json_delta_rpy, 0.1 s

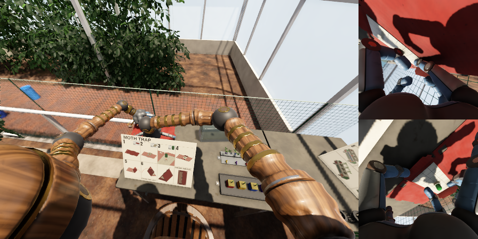R 599 289 849, 32 4 -95, 94 13 32, 60, tips 0 -42 170, 146 0 158, 0 37 168, -145 0 158. L 734 365 834, 9 -67 -74, -9 73 -68, 10, tips 0 -4 176, 35 0 132, 0 -34 132, -34 0 132. Base. Camera 113 17 1632, 66 12 -74, 17 -98 0

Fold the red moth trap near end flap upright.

{"right": {"position": {"x": 3.0, "y": 0.5, "z": 2.7}, "rotation": {"roll": 0.1, "pitch": -0.5, "yaw": 0.0}, "grip": 0.24}, "left": {"grip": 0.21}}
